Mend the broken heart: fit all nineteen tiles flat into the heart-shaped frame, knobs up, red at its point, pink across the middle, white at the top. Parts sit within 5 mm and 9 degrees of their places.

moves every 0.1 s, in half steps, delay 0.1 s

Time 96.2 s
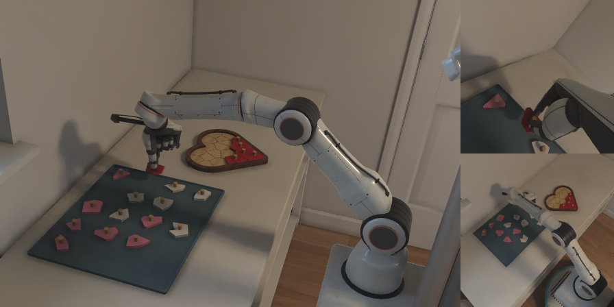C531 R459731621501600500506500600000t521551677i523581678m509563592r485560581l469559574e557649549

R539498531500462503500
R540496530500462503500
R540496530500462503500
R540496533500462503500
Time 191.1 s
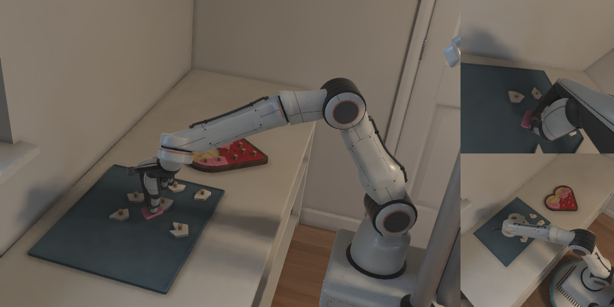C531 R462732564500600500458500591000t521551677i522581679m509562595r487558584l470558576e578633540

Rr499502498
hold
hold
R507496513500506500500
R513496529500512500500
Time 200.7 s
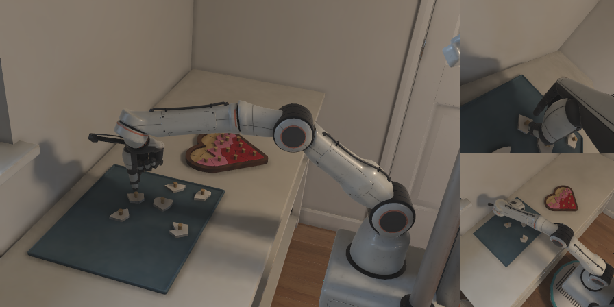C531 R447732593500600500505500600006t521547676i522586678m509562605r486557594l470555585e553656549

hold
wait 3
R501512498
R501528498
R501536498
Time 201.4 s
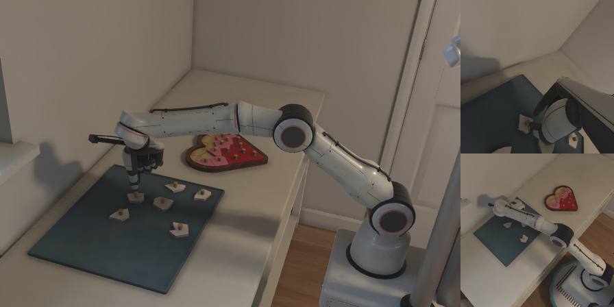C531 R447734593500600500504500600006t521547676i522586678m509562605r486557594l470555585e553656549

R501532498500502500500
R501526498
R503522500
R504514501
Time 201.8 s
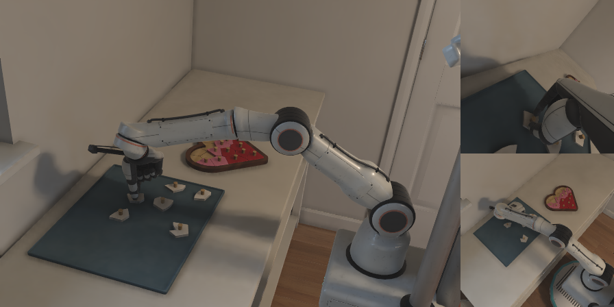C531 R447740593500600500505500600006t521547676i522586678m509562605r486557594l470555585e552658549

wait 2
R503500500500500500500t500501500i500499500
Rt500504500i500496500
hold
Rt500503500i501496500
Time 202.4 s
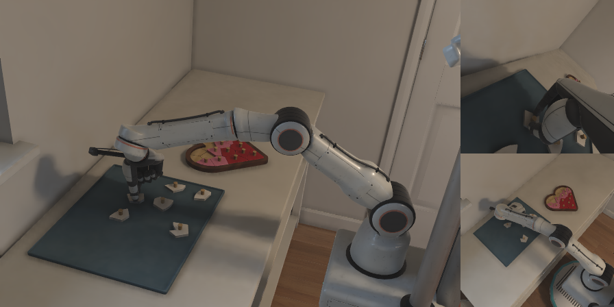C531 R447742593500600500505500600004t521548676i522585678m509562605r486557594l470555585e552658549

Rt500498500i501495500
Ri501494500
Ri501493499
Ri501492499
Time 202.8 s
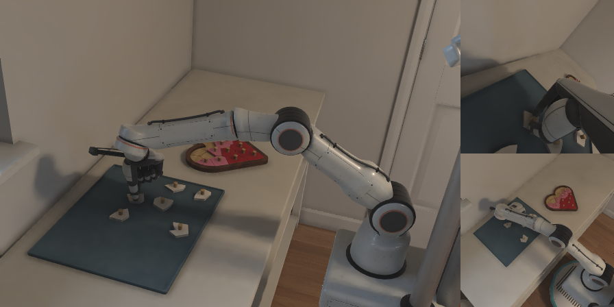C531 R447742593500600500505500600003t521547676i523582679m509562605r486557594l470555585e552658549

Rt500502500i500496499
Rt501506499i501493498m500500498r500501497l500501498
Rt501508498i501493497m500499495r500500496l501500496
R503494500t500508498i501492497r500500496l501501496
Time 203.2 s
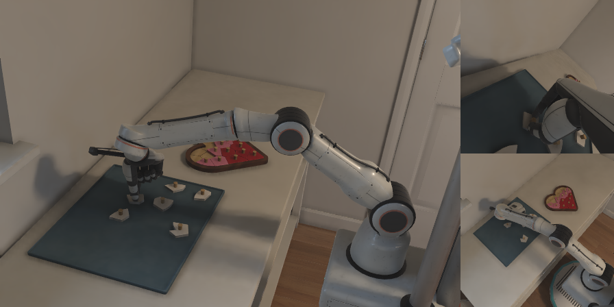C531 R447742593500600500505500600003t521546677i523579679m509562605r486557594l470555584e552658549

R502482501m500500495r500500496l501501496
R502462501i501493498m500500495r500500496l500501496
R502448501t501507498r500500496
R503454500m500500496r500501496l500501497
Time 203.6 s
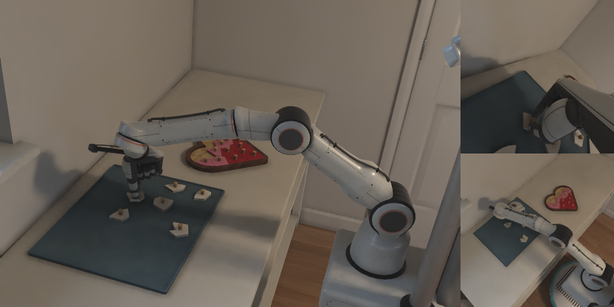C531 R447738593500600500505500600001t521547677i523578678m509562598r486557588l470557578e552657549

R502466501m500500496r500501496l500501497
R502482501
Rm500501497r499502498l500501498
hold
